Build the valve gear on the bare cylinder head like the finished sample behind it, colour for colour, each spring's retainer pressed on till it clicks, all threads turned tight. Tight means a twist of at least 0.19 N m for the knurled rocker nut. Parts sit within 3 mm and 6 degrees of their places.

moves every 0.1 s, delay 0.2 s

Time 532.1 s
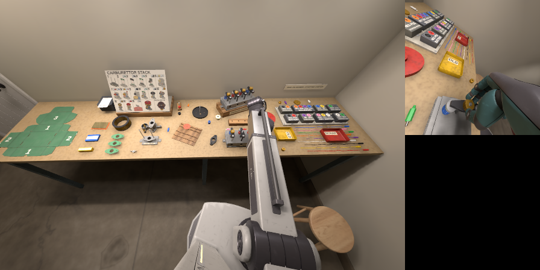C555 R600675387501600500592499461015t511532621i525561622m506563623r492529564l483531556e569624369

hold
hold
hold
hold
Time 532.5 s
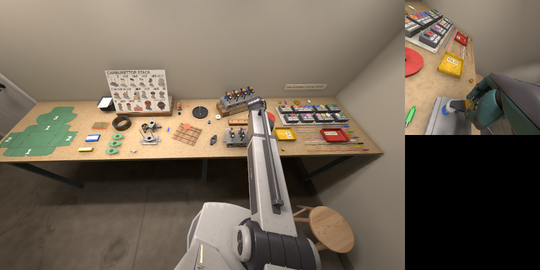C555 R601675387501600500592499462016t513531622i523562623m506562623r492529564l483531556e569624369

R501499500500500500500t509521491i498489497m499489495r500500499
R501498499t503506498i500497499m500497499r500500499
R500498499t499500500i500501500m500501500r499500500l500500499
R500497499500498501500t500499500r499500500l500500499
R501498499500485501500i499500500m500501500r500500499l500500501
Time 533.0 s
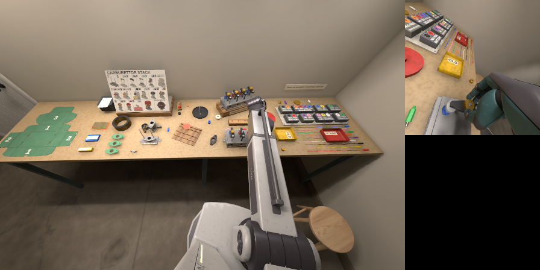C555 R601675387501600500593499462016t514531622i523562623m506563623r493529564l483531556e569624369

R501499500500470500500t500499500i499500500r501500500l500500501
R501500500501464500500t500497500i500502500m500503500
R501500500501462500500t501495500i500505500m500505500r500500503l501499504
R501500500501462500500t501497500i500506500r499501506l501499507
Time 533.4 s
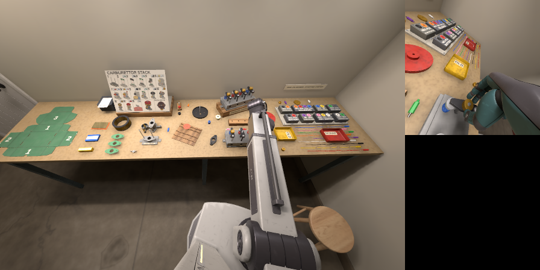C555 R600674387501600500599499484021t514529622i523565623m506564623r492529564l483531556e568623363

R501500500501465500500t501499500i500503500r499500505l500500506
R501499500501478500500t501501500r499499506l499502510
Ri500499500r499500505
hold
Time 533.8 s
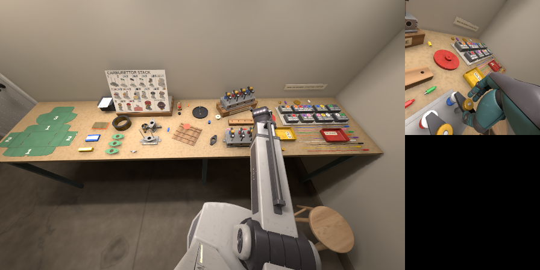C555 R600674387500600500592499539030t514525622i523570623m506569623r492529570l483530562e571623348

Rr500501502
Rr500501502l501501502
Rr500501502
Rr500501501
Rl500500501
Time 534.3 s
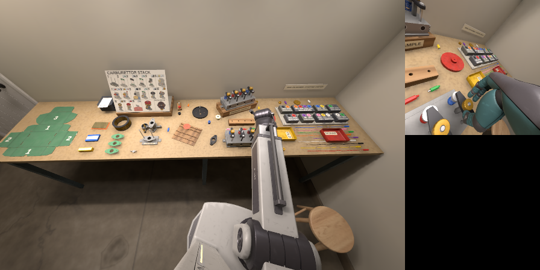C555 R600674386500600501589499545028t515526622i523569623m506569623r492531577l482532570e572623346

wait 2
R501501501t500504500i500496500m500496500
R501502501t500505500i500494500m500494500
R500502501t500505500i500494500
R500502501500501500500t500505500i500494499m500494500
Rt501505498i500496499m500497498
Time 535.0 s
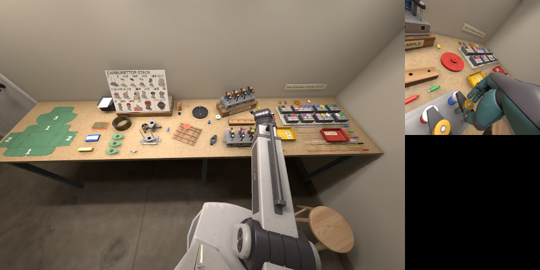C555 R600674387500600501589499545021t515529622i523565623m506565623r492531578l482532570e572623346

Rt502516494i499491498m500491496r500499497l501500498
R501501501500501500500t503526488i498486496m500486493r500499496l502499496
R501501501500502500500t503528487i498484495m500485493r500499496
R501500501500508500500r500499496l502499496
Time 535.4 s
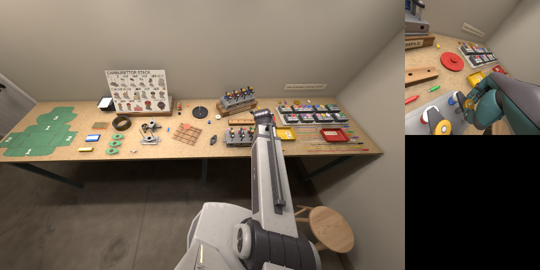C555 R600675387501600501590499544017t515531622i524564623m506563623r492531577l482532569e571624347

R501500501500515500500r500499496l502500496
R500500501499519500500i497485496r500499496l501499496
R500500501499519500500t505528487r500499496l501499496
R501500500500519500500t507527488m498484493r500499496l500499496
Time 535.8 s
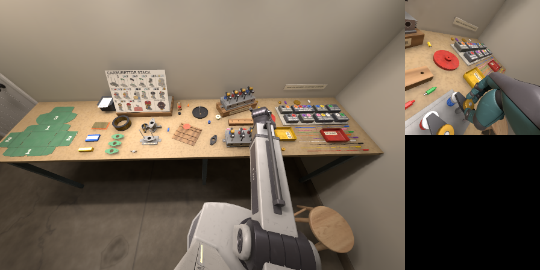C555 R600675387501600501596499529016t513532621i525562622m507563622r492529572l484531563e570624349

R501500500500519500500t509527488m498483493r500499496
R501500499499519500500r500499496l500501498
R501500499499519501500t512527487r500500496
R501500499499514501500
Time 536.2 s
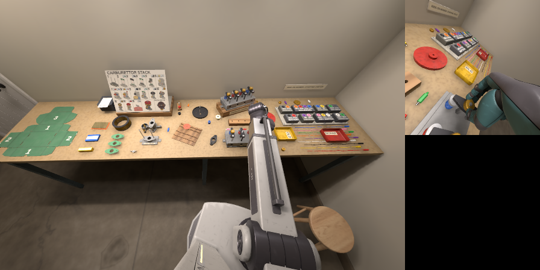C555 R600675387501600501600499500015t509533621i525561623m507565623r492528568l483530559e568624357

R501500500500494500500t515527487m498481491l500501499
hold
Rt516528487r500501497
R501500500500500500500
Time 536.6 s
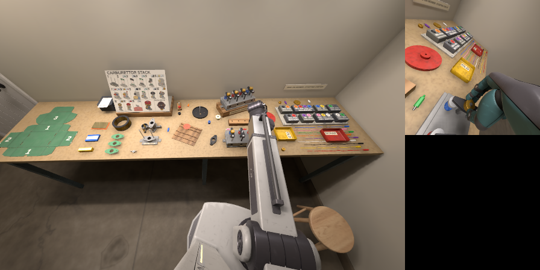C555 R600675387501600501600499495015t510533621i525560622m507564623r492528565l483531557e568624361

hold
Rt509516494i498493498m499490496r500500499
R501499500t501502500i500499500m500499500r500500501
R501498500t500499500i500501500m500501500
hold
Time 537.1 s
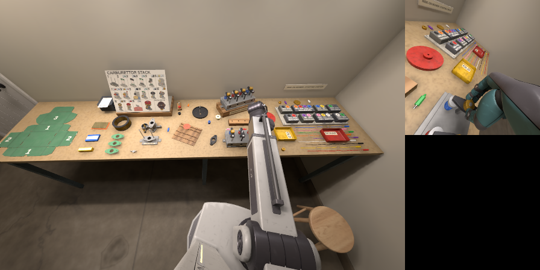C555 R600675387501600501600499496015t510532621i525561623m507564623r492529564l483531556e568624359

R501496500t501500499i499500500m500500499
R501492500t500500499i500501500m500501499
R501492500t500496500i500504500m500504500
R501496500t502493501i500509500m500508500r500500505l500500502
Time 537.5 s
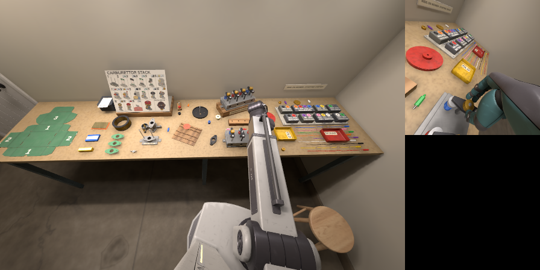C555 R600674387501600501600499496019t510530621i525563623m507566623r493529565l483531557e568623360

Rt504493501i499508500r499499506l500500505
Rm499503500r499501508l499500508
Rt503498500m499499500r499502508l499501507
Rl500501507
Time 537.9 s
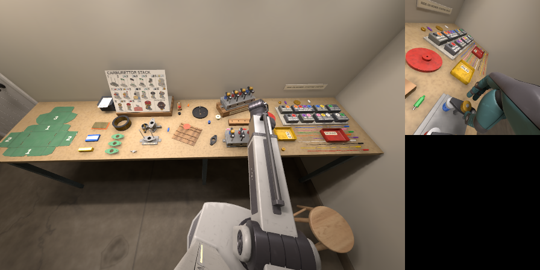C555 R600671387501600501600499496032t512525622i525570623m507573623r492529569l483531559e568621359

Rr500502504l500501506
Rr500501502
hold
hold
